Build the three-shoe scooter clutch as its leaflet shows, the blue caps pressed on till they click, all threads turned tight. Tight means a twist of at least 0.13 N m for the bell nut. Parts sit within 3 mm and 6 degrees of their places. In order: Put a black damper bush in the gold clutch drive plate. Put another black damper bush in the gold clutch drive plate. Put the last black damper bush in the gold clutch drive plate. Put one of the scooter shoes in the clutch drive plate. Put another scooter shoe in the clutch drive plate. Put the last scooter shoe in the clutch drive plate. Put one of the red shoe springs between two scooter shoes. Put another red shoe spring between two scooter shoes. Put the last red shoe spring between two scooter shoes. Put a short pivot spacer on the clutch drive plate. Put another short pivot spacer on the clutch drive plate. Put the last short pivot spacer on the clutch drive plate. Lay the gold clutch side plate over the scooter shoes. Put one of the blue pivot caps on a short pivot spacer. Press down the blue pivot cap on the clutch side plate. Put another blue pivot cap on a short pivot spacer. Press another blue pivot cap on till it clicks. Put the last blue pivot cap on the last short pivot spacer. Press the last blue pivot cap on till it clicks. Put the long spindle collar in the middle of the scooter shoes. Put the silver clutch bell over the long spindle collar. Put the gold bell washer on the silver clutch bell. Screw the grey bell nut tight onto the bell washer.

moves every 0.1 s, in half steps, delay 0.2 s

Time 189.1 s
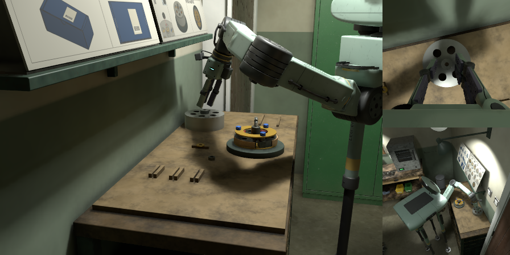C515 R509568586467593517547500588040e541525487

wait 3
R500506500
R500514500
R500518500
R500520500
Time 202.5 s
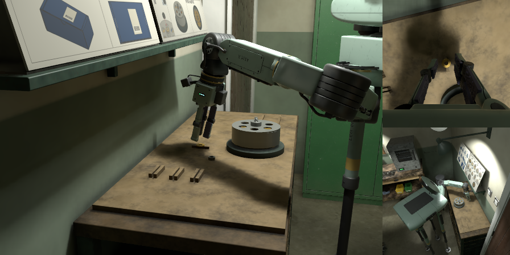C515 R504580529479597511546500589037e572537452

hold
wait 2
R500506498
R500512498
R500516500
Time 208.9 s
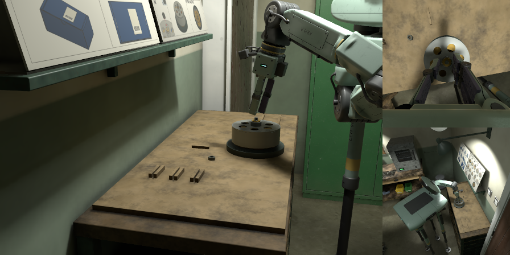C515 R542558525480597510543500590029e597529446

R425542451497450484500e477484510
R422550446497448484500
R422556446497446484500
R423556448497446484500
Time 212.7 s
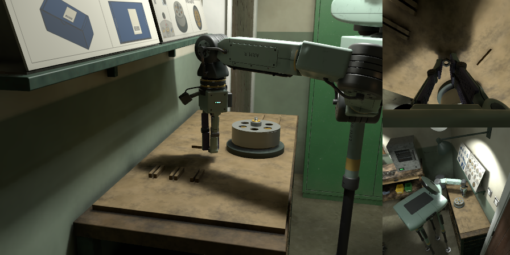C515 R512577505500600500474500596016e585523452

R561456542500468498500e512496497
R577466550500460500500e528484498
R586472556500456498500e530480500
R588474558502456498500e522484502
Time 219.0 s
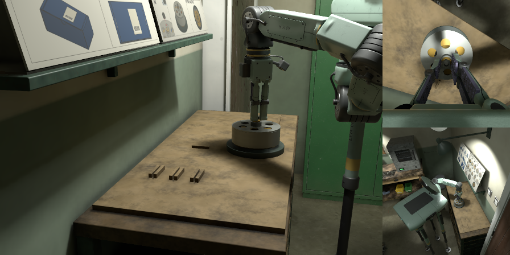C515 R543564526501600500539500408024e592518452

R500500500500378500500e502502498
R500500500500378500500e506496500
R500500500500378500500e506498500
R500500500500380500500e502502498
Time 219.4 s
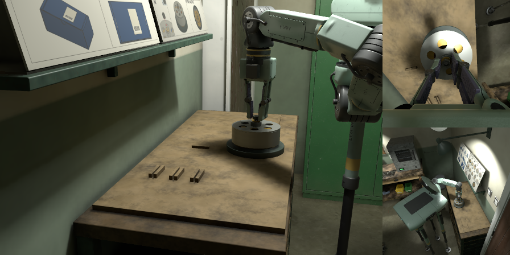C515 R543564526501600501596500472024e592518451

R500500500500378500500e498506498
R500500500500376500500e496504498
R500500500500376500500e498500500
R500500500500380500500e502498500
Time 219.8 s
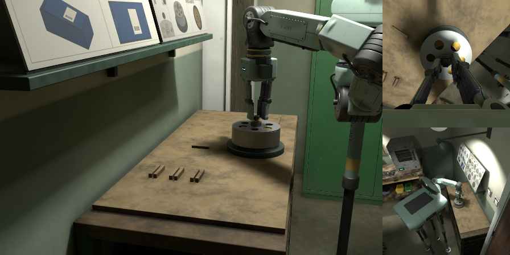C515 R543564526500600501583500555024e592519451

R500500500500378500500e496504500
R500500500500376500500e496504500
R500500500500378500500e498498502
R500500500500378500500e502492504
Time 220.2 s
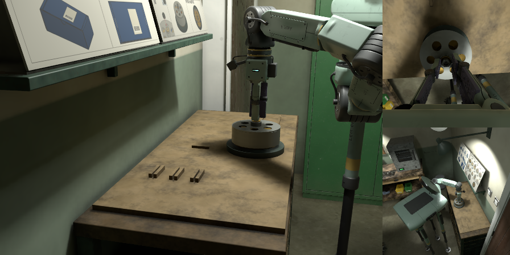C515 R543564526499600500512500599024e592519451

R500500500500380500500e504490504
R500500500500378500500e496500502
R500500500500378500500e494504500
R500500500500386500500e494504500
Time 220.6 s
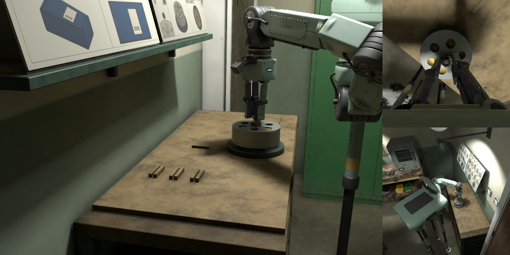C515 R543564526499600499424500565024e592518452

R500498500500428500500
R500498500500472500484
hold
R500500500
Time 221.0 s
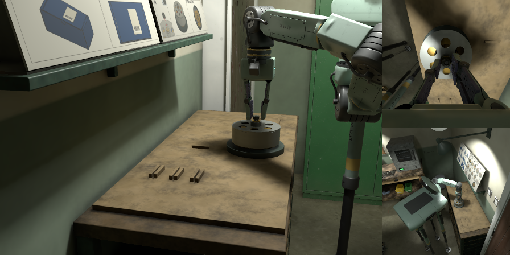C515 R543564526500600499404500526024e592517452

hold
hold
hold
R502500500500508500500e492512497
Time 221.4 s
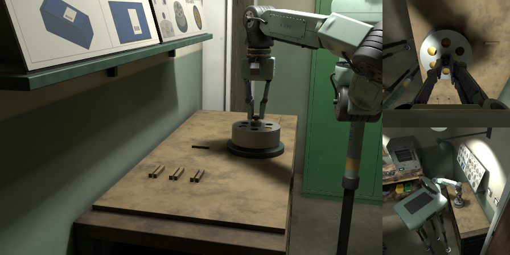C515 R543564526500600499404500527016e592517452

R502500500500546500500e473538490
R500500500500588500500
R500500500500612498500e459552489
R500500500500614500500e482524497
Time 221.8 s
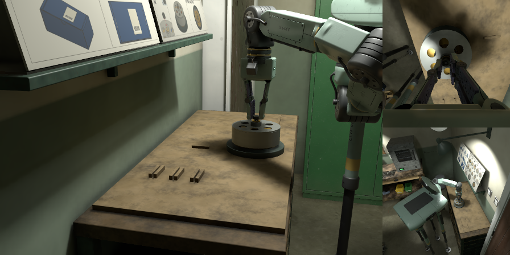C515 R543564526499600499416500555016e587524450

R500500500500616500500e494510498
R500500500500614500500e494510500
R500500500500616500500e496506500
R500500500500616500500e504498500
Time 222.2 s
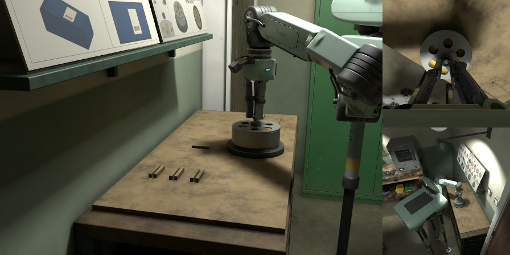C515 R543564526499600500483500599016e584528449

R500500500500614500500e502498500
R500500502500616500500e504496500
R500500502500616500500e498502500
R500500502500616500500e498502500
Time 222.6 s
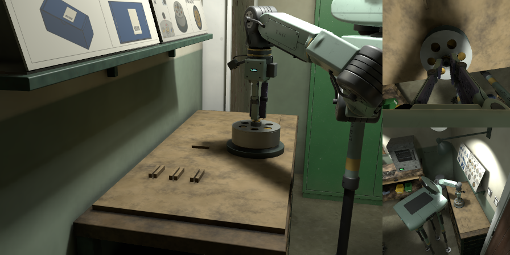C515 R543564526499600500561500579016e585528449

R500500502500614500500e498502500
R502500502500614500500e500500500
R502500502500616500500e502496500
R502500502500618500500e500498500
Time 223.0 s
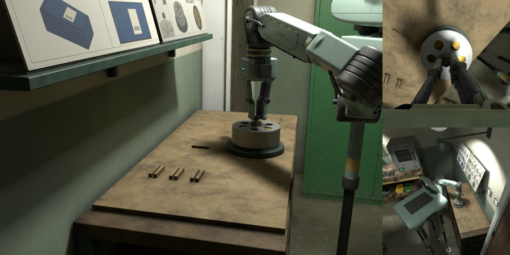C515 R543564526500600501600500510016e585529449

R502500502500618500500e502494500
R502500502500616500500e496502502
R502500502500614500500e498498502
R502500502500616498500e496500502
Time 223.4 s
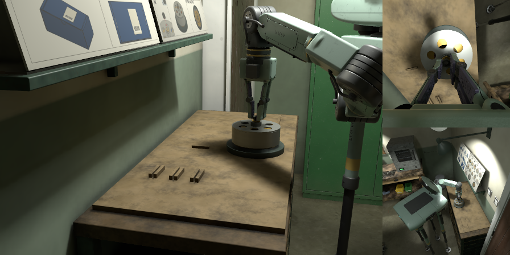C515 R543564526500600500575500433016e585528449

R502500502500616498500e498498502
R502500502500614498500e496502500
R502500500500616500500e502496500
R502500500500616500500e490510499
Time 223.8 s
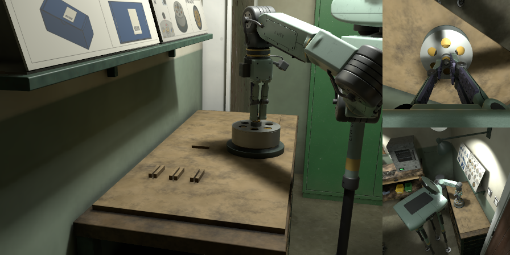C515 R543564526501600500502500400016e584528450

R502500500500616500500e474530500
R502500500500606500500e478526500
R502500500500568500500
R502500500500526500500
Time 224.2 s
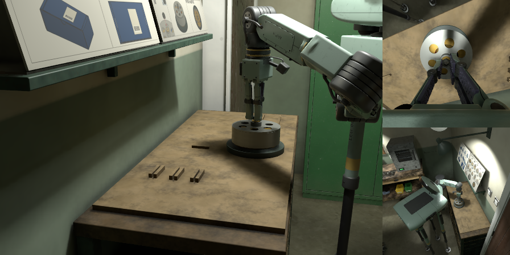C515 R543564526500600500428500430016e581532450

hold
hold
R502500500500500498510
R502500500500500498508
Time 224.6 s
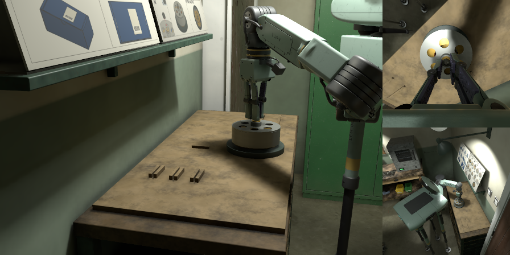C515 R543564526500600500421500439016e580533449

hold
hold
R500500500500492500500
R500500500500452500500e530462502
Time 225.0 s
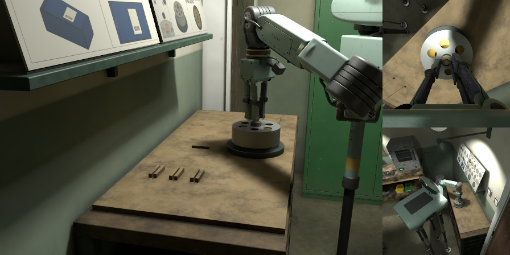C515 R543564526501600500421500439024e580533449

R500500500500406500500
R500498500498382500500
R500498500500380500500e547442511
R498500500500380500500e530468506
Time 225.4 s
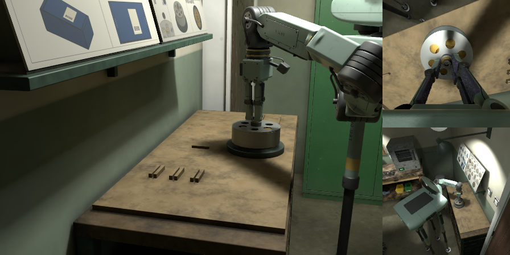C515 R543564526501600499465500406024e588522451

R500500500500378500500e508498499
R500500500500380500500e498508496
R500500500500378502500e502504498
R500500500500378500500e506496500
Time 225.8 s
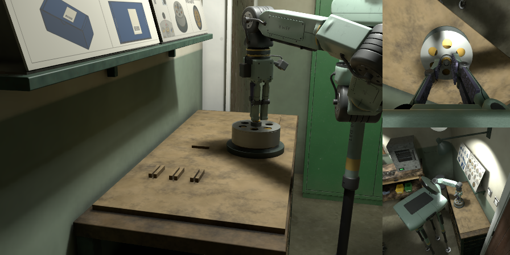C515 R543564526501600500548500412024e591519451

R500500500500378500500e506496500
R500500500500378500500e504498500
R500500500500378500500e502502498
R500500500500378500500e498504498
